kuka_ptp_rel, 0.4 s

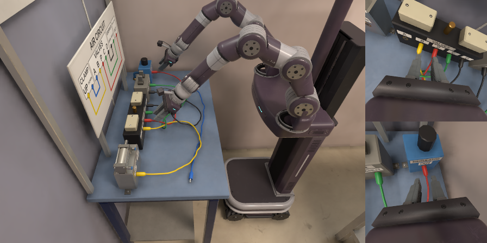R joints 10 44 -3 99 90 -12 73, 625 -338 105, 58 -31 -76, -7 -94 33, 28. L joints -14 26 29 86 81 -11 120, 618 96 107, 67 3 -74, 15 -98 10, 28. Torso joints 681. Base. Camera 498 835 787, 1 -72 -70, -100 1 -2

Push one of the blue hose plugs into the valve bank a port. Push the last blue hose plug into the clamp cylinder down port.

R: PTP_REL {A1 -3.18, A2 -5.87, A3 3.11, A4 5.37, A5 1.48, A6 -6.03, A7 13.51}
L: PTP_REL {A1 -0.08, A2 0.05, A3 -6.81, A4 8.32, A5 15.23, A6 -8.63, A7 -2.62}
